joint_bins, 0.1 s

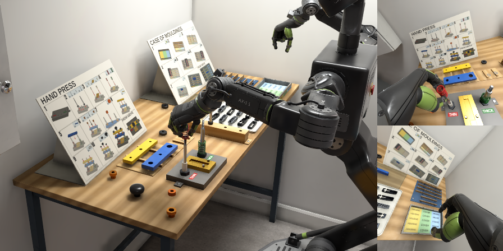R joints 117 98 -84 129 79 -93 48, 342 -419 232, 0 1 -100, 94 -34 0, 27, tips 15 18 125, 15 75 126, 7 44 74, -10 40 66, -21 39 60. L joints 58 104 -52 125 86 -51 49, 394 390 171, 10 -30 -95, -96 -27 -2, 15, tips 15 -33 124, 24 -63 126, 7 -61 125, -10 -43 56, -22 -42 51. Torso joints 340. Base. Camera -184 1580 828, 39 -81 -43, -90 -44 2

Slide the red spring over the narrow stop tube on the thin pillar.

128 128 128 128 128 128 128 72 128 128 128 128 128 128 128 128 128 128 128 128 128 128 128 127 128 127 128 127 129 128 1 128 128 128 128 128 128 128 128 128 128 128 128 128 128 128 128 128 128 128
